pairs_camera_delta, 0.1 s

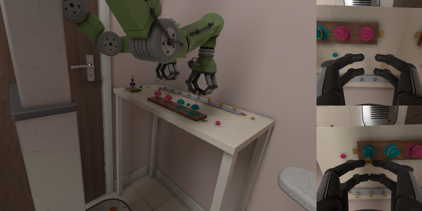R 171 -44 674, -7 94 32, -64 -29 71, 12, tips 19 -15 130, 18 13 131, -18 7 130, -18 -7 130. L 42 -133 872, -7 94 32, -65 -29 71, 21, tips 18 19 130, 18 -18 130, -18 -18 130, -18 18 130. Base. Camera 257, 7 -94 -32

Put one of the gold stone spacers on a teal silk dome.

R: position x=+0 y=+5 z=+1 grip=-2 thumb thumb_x=+0 thumb_y=+1 thumb_z=+0 index index_x=+0 index_y=-1 index_z=+0 middle middle_x=+0 middle_y=-1 middle_z=+0 ring ring_x=+0 ring_y=+1 ring_z=+0 | L: position x=+0 y=+0 z=+0 grip=+1 thumb thumb_x=+0 thumb_y=+0 thumb_z=-1 index index_x=+0 index_y=+0 index_z=+0 middle middle_x=+0 middle_y=+0 middle_z=+0 ring ring_x=+0 ring_y=+0 ring_z=+0
